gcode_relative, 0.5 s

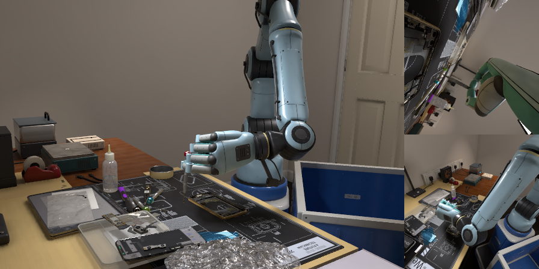R 396 496 117, 96 -23 -14, 23 97 1, 0, tips 22 45 128, 22 65 129, 8 53 75, -12 51 66, -26 49 60. Camera 180 1314 361, 21 -96 -21, -98 -21 2

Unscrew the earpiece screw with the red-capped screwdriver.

G91 G1 X-81.4 Y3.3 Z-5.4 A-1.6 B2.4 C0.2 S0.0
